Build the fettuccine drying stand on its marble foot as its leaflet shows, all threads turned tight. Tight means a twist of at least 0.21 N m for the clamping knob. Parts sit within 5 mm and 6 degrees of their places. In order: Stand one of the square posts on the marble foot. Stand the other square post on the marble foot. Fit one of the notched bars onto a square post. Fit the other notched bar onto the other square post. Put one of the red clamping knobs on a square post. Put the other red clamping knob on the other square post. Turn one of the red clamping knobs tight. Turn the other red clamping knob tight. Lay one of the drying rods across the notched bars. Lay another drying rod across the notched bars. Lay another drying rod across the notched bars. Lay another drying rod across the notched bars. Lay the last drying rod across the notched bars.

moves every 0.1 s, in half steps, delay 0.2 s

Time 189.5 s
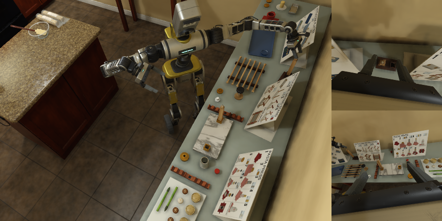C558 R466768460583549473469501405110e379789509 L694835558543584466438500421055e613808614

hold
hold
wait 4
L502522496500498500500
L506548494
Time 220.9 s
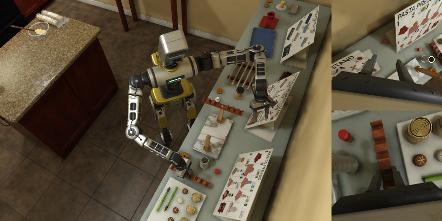C558 R500879368537591480452500412029e418824416 L602817425512591459404500472055e606782517

R532414548
R538416554
R539418556
R538420559500498500500
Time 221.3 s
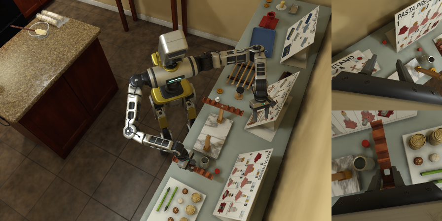C558 R506863377537591480452500412029e418817413 L602817425512591459404500472055e606782517

R538420559
R541420559
R540422560
R541424562
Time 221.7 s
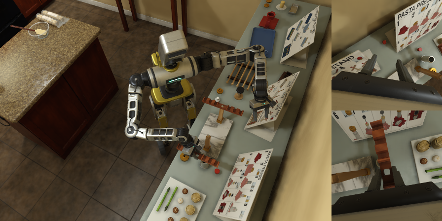C558 R516844391537591480453500412029e424811411 L602817425512591459404500472055e606782517

R542426564500498500500
R545430566
R545452566
R541484562
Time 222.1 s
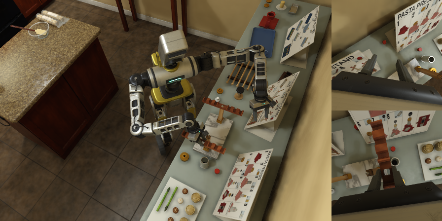C558 R525829405537591480454499411029e434803410 L602817425512591459404500472055e606782517

R528512546
R515530524
R505530509
hold
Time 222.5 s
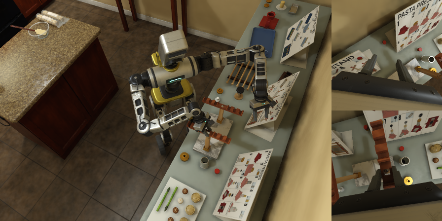C558 R530831413537591480453499411029e442803411 L602817425512591459404500472055e606782517

hold
R500500500
hold
R499504498
R501512497
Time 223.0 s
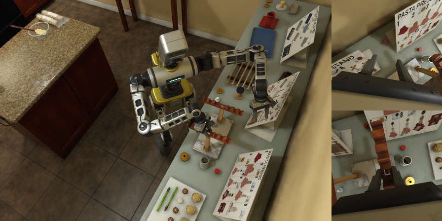C558 R530833413537591480454500411029e442804411 L602817425512591459404500472055e606782517

R501518497
R499520498
R500520500500498500500
R500522500
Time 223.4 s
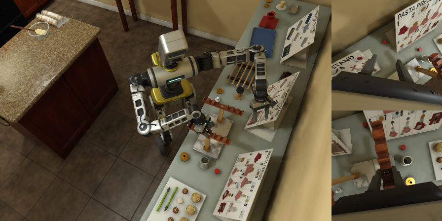C558 R530837413537591480454500411029e441806411 L602817425512591459404500472055e606782517

R500524500
R500522500
R500516500
R500508500
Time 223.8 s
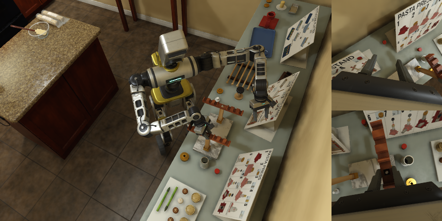C558 R530841413537591481455500411029e440808411 L602817425512591459404500472055e606782517

hold
hold
R500504500503500501525
hold
R500502500500500500500
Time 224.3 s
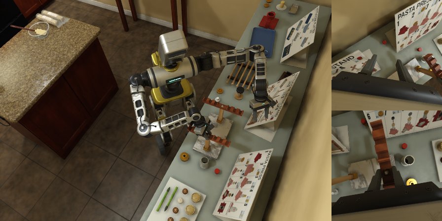C558 R530842413537591481454500411044e440809412 L602817425512591459404500472055e606782517

R500498500
R499494498
R496474500
R489454502500502500500
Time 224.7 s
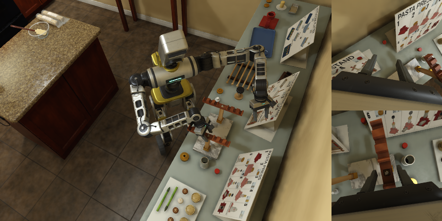C558 R530842413537591481455500411054e440809412 L602817425512591459404500472055e606782517

R472440496501504502500
R451438486502508503500
R425462473504516507500
R406490462506522510500
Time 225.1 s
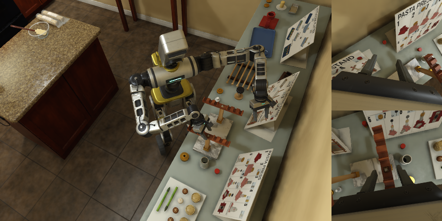C558 R526832412536591481453500412054e437803410 L602817425512591459404500472055e606782517

R397508455506524510500
R396516456509524511500
R397518458509526511500
R397520458509528511500
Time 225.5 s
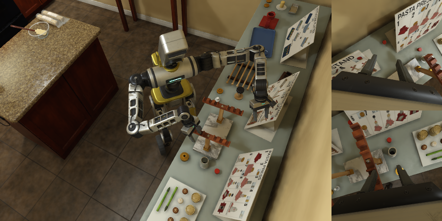C558 R506830404528594479439500421054e421803409 L602817425512591459404500472055e606782517

R397522458510530513500
R398522460512530512500
R398520460514530510500
R398520460512530509500
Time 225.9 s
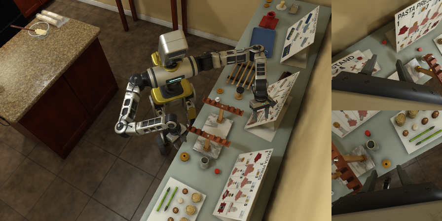C558 R483834395516597482424500435054e405804412 L602817425512591459404500472055e606782517

R399520459512530509500
R398520460512528509500
R399520459511528507500
R400520460510526505500
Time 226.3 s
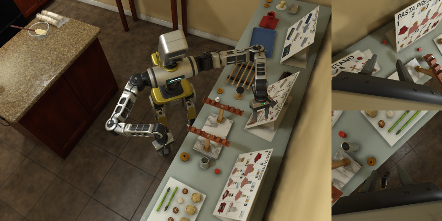C558 R462839386506599489411501454054e392804418 L602817425512591459404500472055e606782517

R403520461510524505500
R409518462509522504500
R422514468508516502500
R440512476506512501500
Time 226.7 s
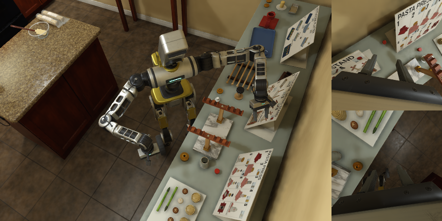C558 R440843378501600497404500471054e383803423 L602816425512591459404500472055e606782517

R468506487
R491502496
hold
hold
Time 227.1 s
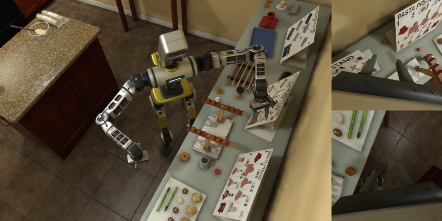C558 R430845373501600500402501478054e381803425 L602817425512591459404500472055e606782517

B497500495
B490500481
R498500501 L497498499 B480501463
R495498503 B471501448
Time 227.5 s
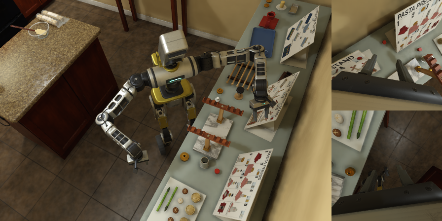C558 R428845375500600500402500479054e378803428 L601817424511591459404500473055e606782516

R495498503 B468501443
B471501449
L502502499 B479501462
R503502498501500502500 B490501481
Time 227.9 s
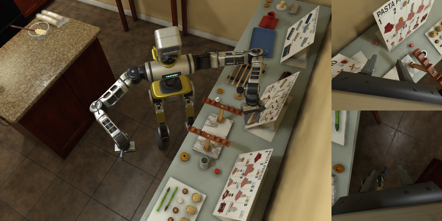C558 R405845395500600500400500494054e363803457 L583816418505591458401500488055e602781507

R503502498 B499501489
R504502495 L503502498 B502500480
R501500497 B501500461
L496498500 B500500446
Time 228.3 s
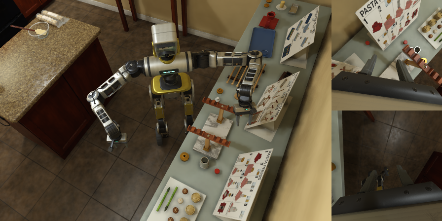C558 R397845404500600500400500500054e360803466 L577817415502591458400500494055e601782502

R495500503 B500500438
L499500498 B500500435
B500500438
B500500447
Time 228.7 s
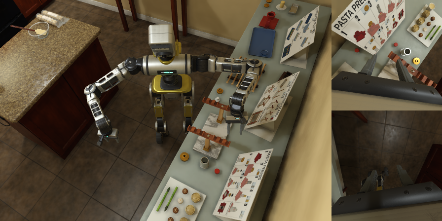C558 R375845420500600500402500519054e351803486 L553817397495591458401500513055e594782480

B500500461
R503500498 L503502501 B499500478
hold
R503498498 L504500502
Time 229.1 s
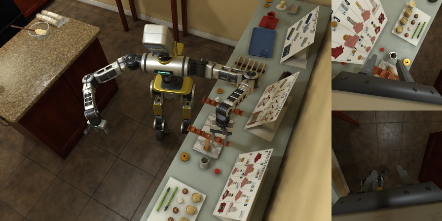C558 R363845432500600500405500531054e347803502 L537816389490591459403500525055e587781465

hold
hold
hold
L500500500
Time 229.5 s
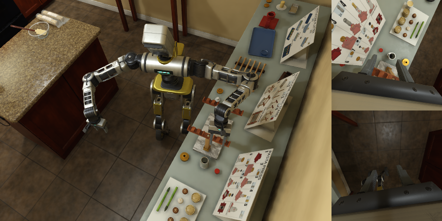C558 R363845432500600500405500531054e347803501 L537816389490591459403500525055e588782466

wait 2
B503500499
B514500496
B528500492
B542500488
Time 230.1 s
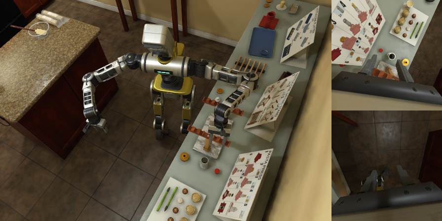C558 R362844431500600500405500531054e346803500 L536816387489590459403500526055e587782463

B553499485
B559499483
B560499483
B557499483
